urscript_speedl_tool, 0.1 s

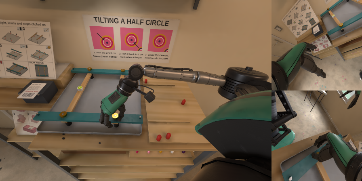R -66 406 258, -1 100 1, -82 0 -57, 27, tips 16 26 124, 24 68 125, 6 68 125, -10 40 66, -21 39 60. L -466 274 41, 1 100 0, 19 0 -98, 96, tips 15 12 123, 21 -106 124, 4 -106 125, -13 -107 122, -28 -104 102. Base. Head -33 38. Camera 491, 3 67 74, 100 -5 0

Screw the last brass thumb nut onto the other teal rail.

speedl(in_tool([0.008, -0.103, 0.003, 0.00, 0.00, 0.00]), a=5) # right
rq_move(183) # right
set_thumb([0.000, 0.000, 0.000]) # right
set_index([0.000, 0.000, 0.000]) # right
set_middle([0.000, 0.000, 0.000]) # right
set_ring([0.000, 0.000, 0.000]) # right
set_little([0.000, 0.000, 0.000]) # right
speedl(in_tool([0.000, 0.000, 0.000, 0.00, 0.00, 0.00]), a=5) # left
rq_move(0) # left
set_thumb([0.000, 0.000, 0.000]) # left
set_index([0.000, 0.000, 0.000]) # left
set_middle([0.000, 0.000, 0.000]) # left
set_ring([0.000, 0.000, 0.000]) # left
set_little([0.000, 0.000, 0.000]) # left
set_base([0.000, 0.000, 0.00])
set_head([0.00, 0.00])
